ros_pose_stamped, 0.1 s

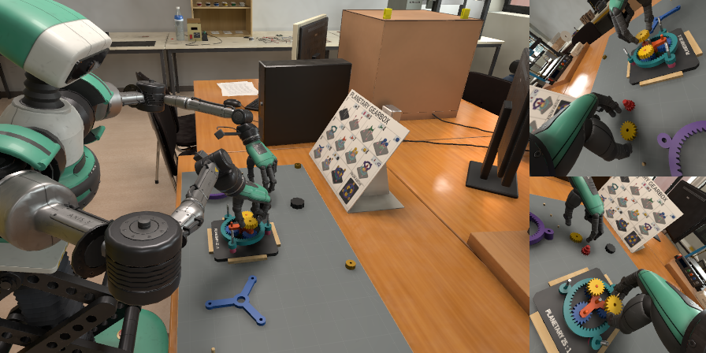R 507 -24 821, 0 0 -100, 90 44 0, 29, tips 16 22 124, 24 66 126, 6 65 126, -10 43 56, -22 42 51. L 567 208 783, 1 0 -100, -49 87 -1, 60, tips 15 -9 125, 24 -85 126, 7 -85 126, -10 -41 66, -22 -39 59. Base. Camera 401 -784 1377, 16 86 -49, 98 -17 2
right_pose: {position: {x: 0.5067, y: -0.0238, z: 0.8214}, orientation: {x: -0.528, y: -0.849, z: -0.002, w: 0.001}}
right_gripper: {position: 0.0287}
right_thumb: {thumb_x: 0.0157, thumb_y: 0.0220, thumb_z: 0.1243}
right_index: {index_x: 0.0236, index_y: 0.0658, index_z: 0.1260}
right_middle: {middle_x: 0.0063, middle_y: 0.0655, middle_z: 0.1256}
right_ring: {ring_x: -0.0103, ring_y: 0.0432, ring_z: 0.0556}
right_little: {little_x: -0.0220, little_y: 0.0416, little_z: 0.0507}
left_pose: {position: {x: 0.5672, y: 0.2085, z: 0.7831}, orientation: {x: -0.256, y: 0.967, z: -0.003, w: 0.002}}
left_gripper: {position: 0.0605}
left_thumb: {thumb_x: 0.0154, thumb_y: -0.0092, thumb_z: 0.1246}
left_index: {index_x: 0.0242, index_y: -0.0845, index_z: 0.1256}
left_middle: {middle_x: 0.0066, middle_y: -0.0847, middle_z: 0.1259}
left_ring: {ring_x: -0.0098, ring_y: -0.0405, ring_z: 0.0658}
left_little: {little_x: -0.0217, little_y: -0.0395, little_z: 0.0594}
base: {forward: 0.0000, left: 0.0000, turn_left: 0.000}

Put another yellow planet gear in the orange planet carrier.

right_pose: {position: {x: 0.5079, y: -0.0241, z: 0.8149}, orientation: {x: -0.524, y: -0.851, z: -0.009, w: 0.001}}
right_gripper: {position: 0.0138}
right_thumb: {thumb_x: 0.0168, thumb_y: 0.0348, thumb_z: 0.1218}
right_index: {index_x: 0.0227, index_y: 0.0593, index_z: 0.1240}
right_middle: {middle_x: 0.0061, middle_y: 0.0602, middle_z: 0.1237}
right_ring: {ring_x: -0.0106, ring_y: 0.0435, ring_z: 0.0554}
right_little: {little_x: -0.0215, little_y: 0.0416, little_z: 0.0506}
left_pose: {position: {x: 0.5672, y: 0.2084, z: 0.7831}, orientation: {x: -0.256, y: 0.967, z: -0.003, w: 0.002}}
left_gripper: {position: 0.0604}
left_thumb: {thumb_x: 0.0155, thumb_y: -0.0087, thumb_z: 0.1246}
left_index: {index_x: 0.0242, index_y: -0.0847, index_z: 0.1256}
left_middle: {middle_x: 0.0065, middle_y: -0.0849, middle_z: 0.1259}
left_ring: {ring_x: -0.0098, ring_y: -0.0406, ring_z: 0.0659}
left_little: {little_x: -0.0213, little_y: -0.0394, little_z: 0.0587}
base: {forward: 0.0000, left: -0.0001, turn_left: 0.000}
